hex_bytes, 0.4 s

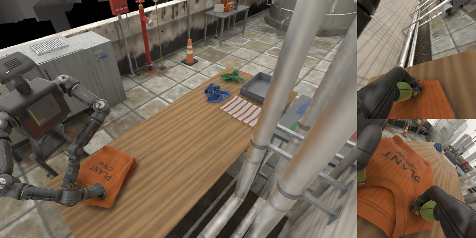R -490 1064 514, 0 100 -1, 57 1 82, 0, tips 14 49 123, 22 52 126, 5 51 125, -13 47 122, -28 49 110. L -661 1061 595, -1 100 0, 31 0 95, 0, tips 14 -48 124, 22 -51 126, 4 -50 126, -13 -47 122, -27 -49 109. Base. Camera 1113, -3 68 73, 100 4 0

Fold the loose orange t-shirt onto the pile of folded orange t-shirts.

7F1811777800800800FFF7FF7F480080581180E8008008008008008008008008007EF809782800800800FFF7FA7F98068017EB813800800800800800800800800800800800800
